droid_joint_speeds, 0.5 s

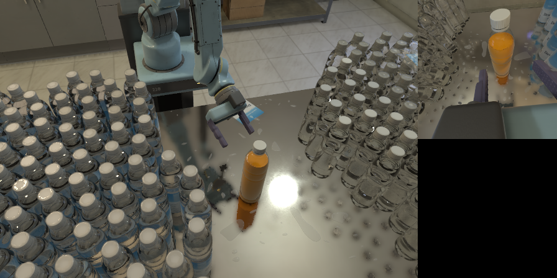R joints -21 33 -8 127 4 -53 23, 612 157 176, 85 31 -42, 34 -94 0, 72. Torso joints 474. Camera 1098 -66 731, -65 16 -75, 23 97 0

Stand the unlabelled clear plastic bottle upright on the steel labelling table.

done
